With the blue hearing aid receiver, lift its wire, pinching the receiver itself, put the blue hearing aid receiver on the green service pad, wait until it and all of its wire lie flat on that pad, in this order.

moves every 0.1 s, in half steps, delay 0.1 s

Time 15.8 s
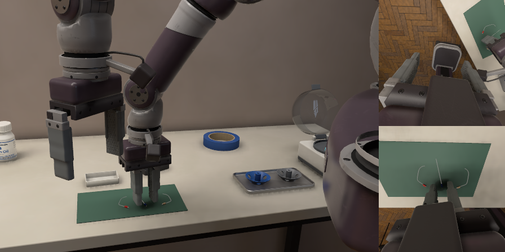C518 R481593411500600500589500546024e527484404 L467555370500600500549500587094e505446342

R501430499
R501426499500500500506
R501434501
R503446500
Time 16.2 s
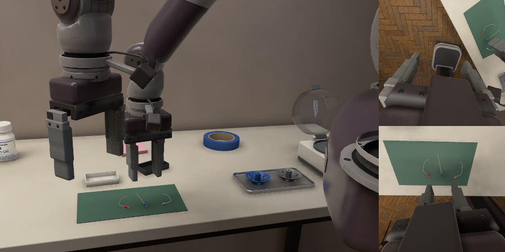C518 R481578410499600500589501546040e530473403 L467555370500600500549500587094e505446342

R501460499
R501474499
hold
R503496500
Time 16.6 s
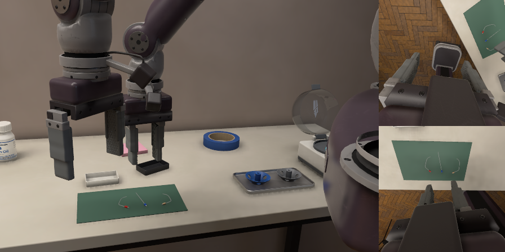C518 R481571410500600500589500546040e533467403 L467555370500600500549500587094e505447342

hold
hold
hold
hold
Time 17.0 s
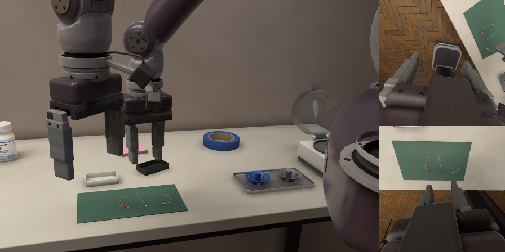C518 R481571411500600500589500546040e533467403 L467555370500600500549500587094e505446342

hold
hold
hold
hold
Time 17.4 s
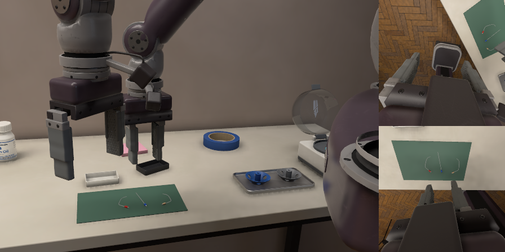C518 R481571411500600500589500546040e533467403 L467555370500600500549500587094e505446342

hold
hold
hold
hold
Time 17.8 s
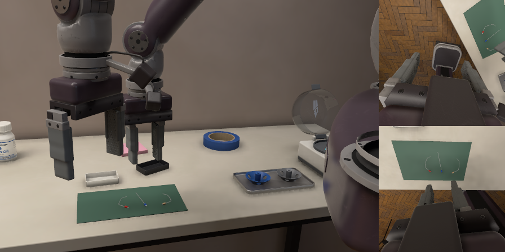C518 R481571411500600500589500546040e533467403 L467555370500600500549500587094e505446342

hold
hold
hold
hold
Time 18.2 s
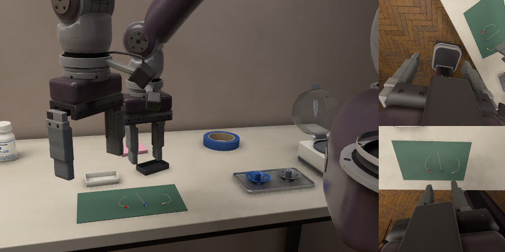C518 R481571411500600500589500546040e533467403 L467555370500600500549500587094e505446342

done
